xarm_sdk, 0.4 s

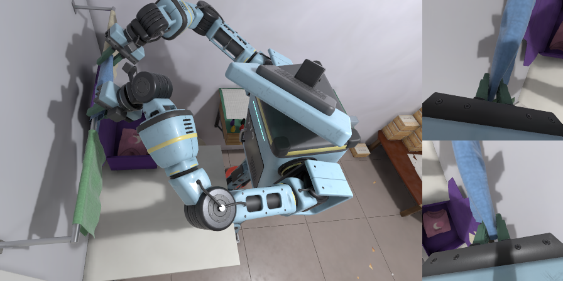R 605 -172 579, 76 16 -64, 64 0 76, 16. L 604 34 580, 76 -16 -63, -64 0 -77, 16. Base. Camera 419 498 1139, -18 -54 -82, -98 12 13
right.set_servo_cartesian([604.7, -172.3, 579.2, 129.8, -5.8, 96.8])
right.set_gripper_position(125)
left.set_servo_cartesian([603.9, 33.7, 580.0, -129.4, -5.9, -96.8])
left.set_gripper_position(124)
base.move(0.0, 0.0, 0.0)

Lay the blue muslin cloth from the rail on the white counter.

right.set_servo_cartesian([601.5, -172.2, 583.1, 129.5, -5.9, 96.7])
right.set_gripper_position(106)
left.set_servo_cartesian([600.7, 33.8, 583.0, -129.3, -5.9, -96.8])
left.set_gripper_position(106)
base.move(0.1, -0.1, 0.0)
